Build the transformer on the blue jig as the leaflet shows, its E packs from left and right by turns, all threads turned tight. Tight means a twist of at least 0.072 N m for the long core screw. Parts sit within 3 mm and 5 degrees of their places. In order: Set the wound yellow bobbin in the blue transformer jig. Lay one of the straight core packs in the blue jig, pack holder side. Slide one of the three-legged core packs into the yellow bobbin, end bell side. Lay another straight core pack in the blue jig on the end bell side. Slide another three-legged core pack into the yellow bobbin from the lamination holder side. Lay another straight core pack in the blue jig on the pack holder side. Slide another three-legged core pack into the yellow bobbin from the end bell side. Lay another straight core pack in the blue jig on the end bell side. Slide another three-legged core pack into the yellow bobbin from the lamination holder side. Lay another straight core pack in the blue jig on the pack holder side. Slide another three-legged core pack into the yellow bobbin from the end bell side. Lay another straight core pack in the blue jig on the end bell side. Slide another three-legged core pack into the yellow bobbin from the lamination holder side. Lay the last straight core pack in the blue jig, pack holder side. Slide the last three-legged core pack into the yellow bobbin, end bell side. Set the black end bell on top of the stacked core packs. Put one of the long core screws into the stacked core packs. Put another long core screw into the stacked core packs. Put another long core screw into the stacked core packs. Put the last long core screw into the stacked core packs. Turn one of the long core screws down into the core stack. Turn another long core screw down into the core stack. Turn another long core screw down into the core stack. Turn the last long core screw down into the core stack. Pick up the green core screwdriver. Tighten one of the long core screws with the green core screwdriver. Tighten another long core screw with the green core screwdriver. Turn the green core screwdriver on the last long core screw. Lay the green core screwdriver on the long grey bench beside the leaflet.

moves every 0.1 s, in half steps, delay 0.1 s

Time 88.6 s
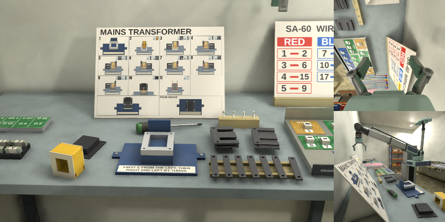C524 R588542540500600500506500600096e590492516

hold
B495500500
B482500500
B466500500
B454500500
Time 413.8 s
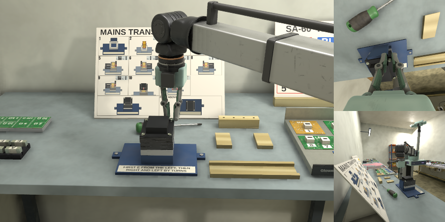C524 R502597467500600500599500485012e519541448

R510500497500610500500
R511500494500642500500
R510500492500654500500
R508500489500656500500
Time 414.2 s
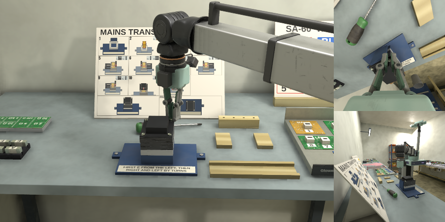C524 R504597467500600500569500427007e520541448

R505500488500658500500
R502500487500650500500
R500498491500608500500
R500498496500560500500
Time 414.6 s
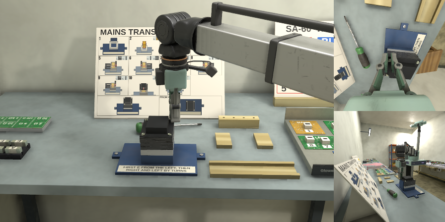C524 R504597465500600500500500400007e521541446

hold
hold
hold
hold
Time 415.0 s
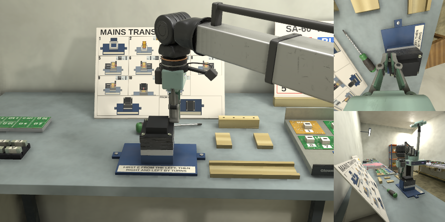C524 R504597465500600500483500401007e521541445

R500498504500450500510
R499498510500400500505
R498498513500362500500
R495498512500350500500
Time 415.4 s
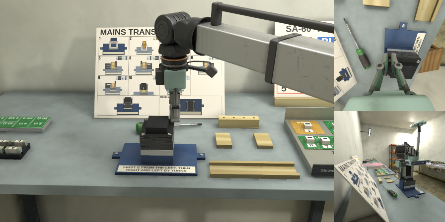C524 R504597466500600500525500403007e520541447

R492498511500346500500
R490500510500344500500
R488500507500342500500
R489502504500358500487
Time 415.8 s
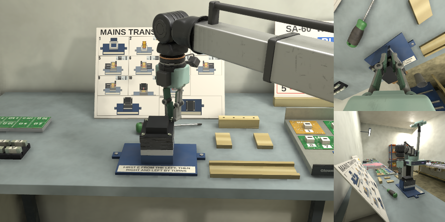C524 R503597467500600500586500448012e519541448

R496500500500442500500
R502500499500538500500
R508500498500610500500
R511500494500642500500
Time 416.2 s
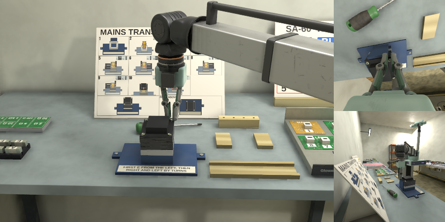C524 R503597467500600500596500471007e518541448

R510500492500652500500
R508500489500656500500
R505500488500658500500
R503500489500642500510
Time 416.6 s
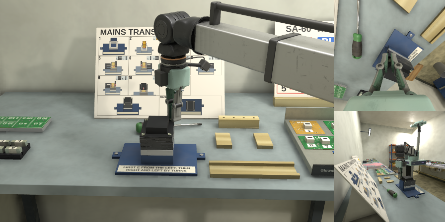C524 R504597466500600500541500409007e520541447

R500500496500558500505
R499500503500462500500
R498500508500390500500
R497500511500358500500
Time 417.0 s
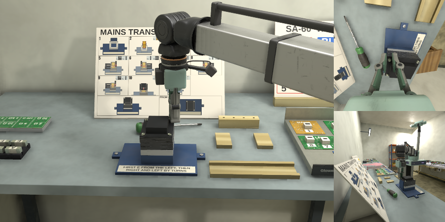C524 R504597466500600500526500403012e520541447

R492500511500348500500
R490500510500344500500
R489500508500342500500
R489500504500358500487
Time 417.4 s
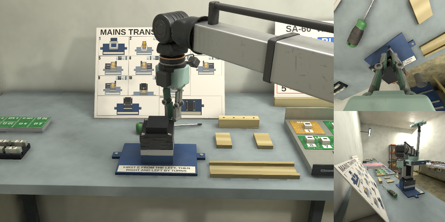C524 R503597467500600500591500458012e519541448

R496500502500442500500
R504500498500538500500
R508500498500610500500
R511500494500642500500
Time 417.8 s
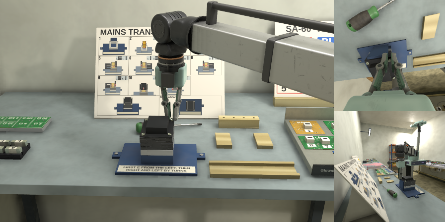C524 R503597467500600500596500471008e518541448

R510500492500654500500
R508500489500656500500
R505500488500656500500
R500500488500640500510
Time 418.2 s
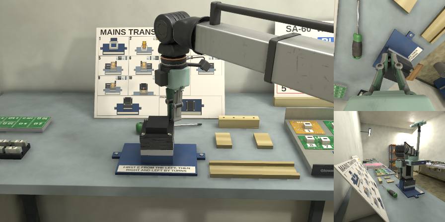C524 R504597466500600500530500405007e520541447

R500500496500558500504
R499500503500464500500
R499500510500390500500
R497500511500358500500
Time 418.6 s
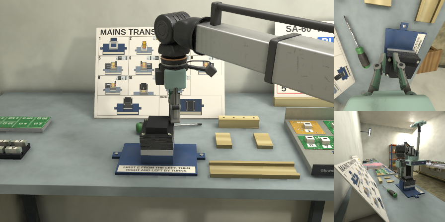C524 R504597465500600500517500401013e520541446

R492500511500348500500
R491500509500344500500
R488500507500342500500
R489500504500358500488
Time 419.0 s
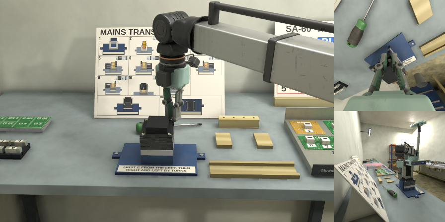C524 R503597467500600500586500448012e519541448

R496500502500442500500
R504500500500538500500
R508500498500610500500
R511500494500642500500
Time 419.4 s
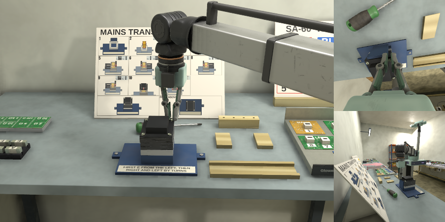C524 R503597467500600500596500471007e518541448

R510500492500654500500
R509500491500656500500
R505500488500658500500
R503500489500648500500
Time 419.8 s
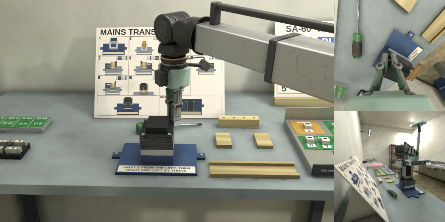C524 R504597466500600500530500405007e520541447

R500500491500608500500
R500500496500560500500
hold
hold
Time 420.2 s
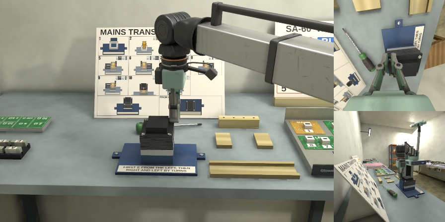C524 R504597465500600500484500401007e520541446

hold
hold
R500500504500450500510
R500500509500400500505
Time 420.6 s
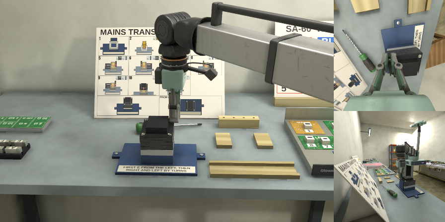C524 R504597465500600500484500401007e520541446

R498500513500362500500
R495500512500350500500
R492500511500346500500
R491500509500344500500
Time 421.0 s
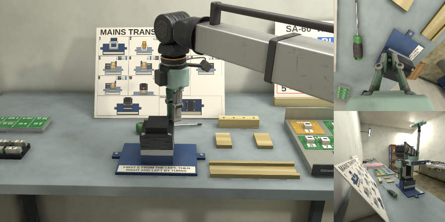C524 R504597466500600500555500417012e520541447

R489500506500342500500
R489500504500358500487
R496500500500442500500
R502500499500538500500
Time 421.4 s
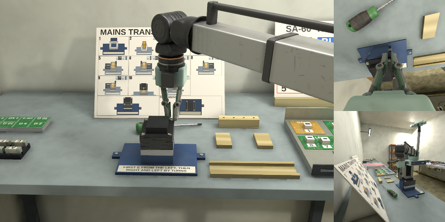C524 R502597467500600500599500485008e518541448

R508500498500610500500
R511500494500642500500
R510500492500654500500
R508500489500656500500
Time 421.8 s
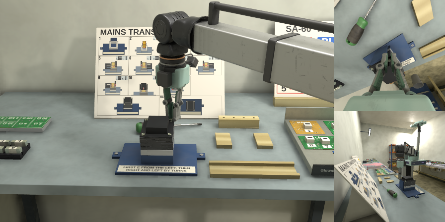C524 R504597467500600500568500427007e520541448

R505500488500658500500
R503500489500640500510
R500500496500558500505
R497500504500462500500
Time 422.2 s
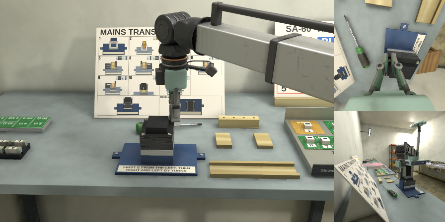C524 R504597465500600500501500400016e521541446

R496500509500390500500
R495500512500358500500
R494500510500348500500
R491500509500344500500
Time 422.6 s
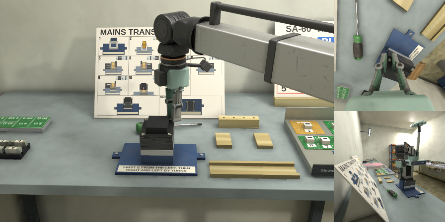C524 R504597466500600500555500417012e520541447

R490500508500342500500
R489500504500358500487
R496500502500442500500
R504500498500538500500
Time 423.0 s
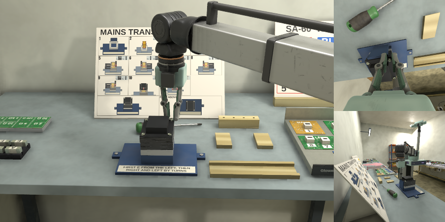C524 R502597468500600500599500487008e518541448

R508500498500610500500
R511500494500642500500
R510500492500654500500
R508500489500656500500
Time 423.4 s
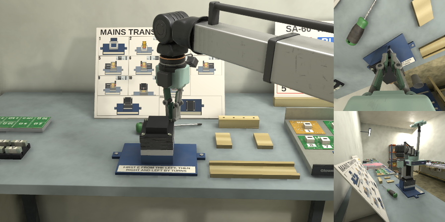C524 R503597467500600500576500435007e519541448

R505500488500658500500
R500500488500640500510
R500500496500558500505
R497500504500462500500
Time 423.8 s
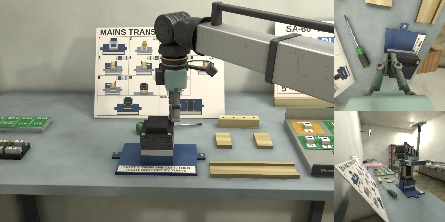C524 R504597465500600500501500400015e520541446

R499500510500390500500
R497500511500358500500
R494500510500348500500
R491500509500344500500
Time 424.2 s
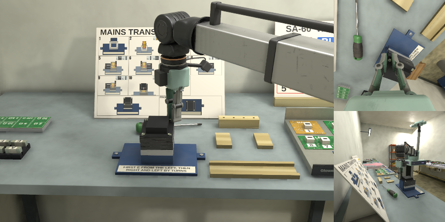C524 R504597467500600500564500423012e520541447

R488500507500342500500
R489500504500358500487
R496500502500442500500
R504500500500538500500
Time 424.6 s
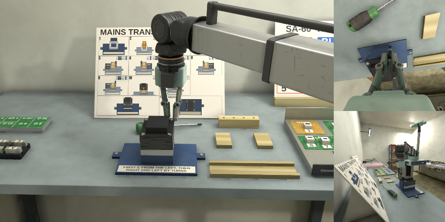C524 R502597467500600500599500485008e518541448

R508500498500610500500
R511500494500642500500
R510500492500654500500
R509500491500656500500
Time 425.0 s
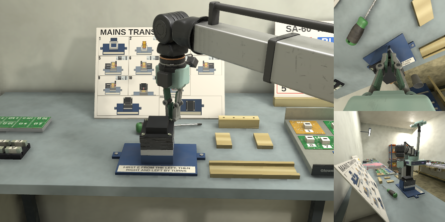C524 R503597467500600500576500435007e519541448

R505500488500658500500
R503500489500648500500
R500500491500608500500
R500500496500560500500
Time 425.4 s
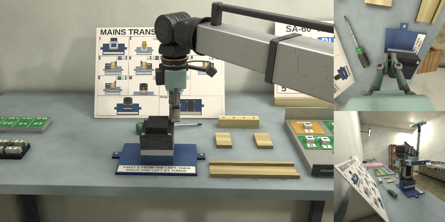C524 R504597465500600500500500400007e520541446

hold
hold
hold
hold
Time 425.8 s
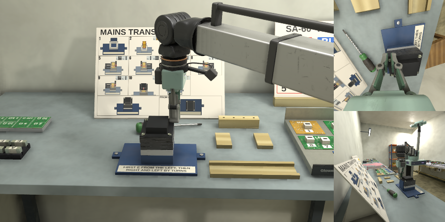C524 R504597465500600500483500401007e520541445

R500500504500450500510
R500500509500400500505
R498500513500362500500
R495500512500350500500
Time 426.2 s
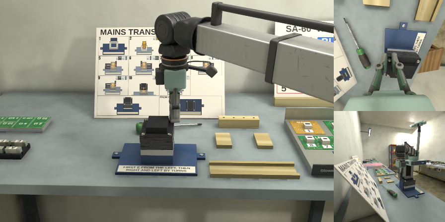C524 R504597466500600500526500403013e520541447

R492500511500346500500
R490500508500344500500
R489500506500342500500
R489500504500358500487
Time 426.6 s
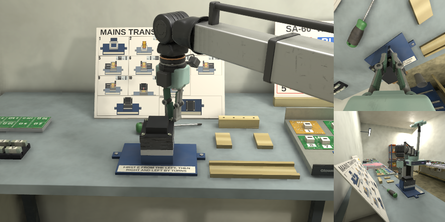C524 R503597467500600500591500458012e519541448

R496500502500442500500
R503500501500538500500
R508500498500610500500
R511500494500642500500
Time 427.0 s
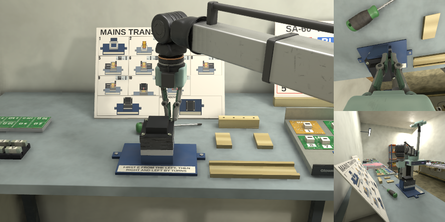C524 R503597467500600500596500471007e519541448

R510500492500654500500
R509500491500656500500
R505500488500658500500
R503500489500640500510
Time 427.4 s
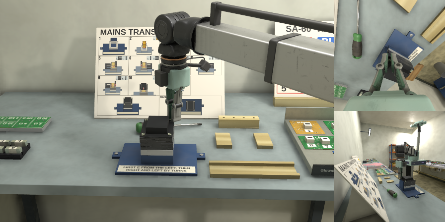C524 R504597466500600500530500405007e520541447

R500500496500558500505
R499500503500462500500
R499500510500390500500
R495500512500358500500
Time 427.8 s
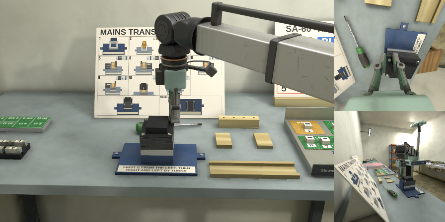C524 R504597465500600500517500401012e520541446

R492500511500348500500
R491500509500344500500
R489500506500342500500
R489500504500358500487
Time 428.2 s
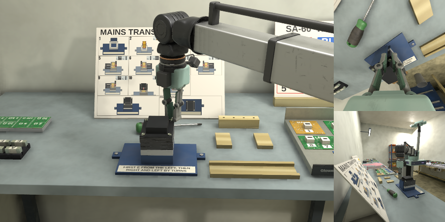C524 R503597467500600500591500458012e519541448

R494500501500442500500
R504500498500538500500
R508500498500610500500
R511500494500642500500
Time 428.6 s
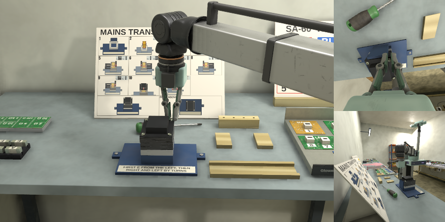C524 R503597467500600500593500462007e519541448

R510500492500654500500
R508500489500656500500
R505500488500658500500
R503500489500640500510
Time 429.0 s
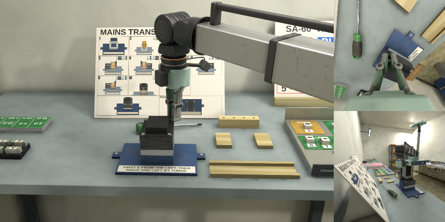C524 R504597466500600500530500405007e520541447

R500500496500558500505
R499500503500462500500
R497500511500390500500
R495500512500358500500
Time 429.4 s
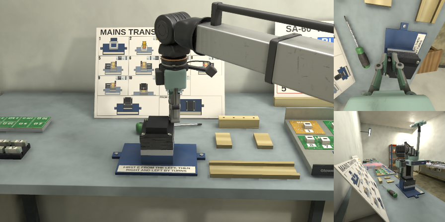C524 R504597466500600500526500404012e520541446

R492500511500348500500
R491500509500344500500
R489500506500344500500
R490500503500358500487
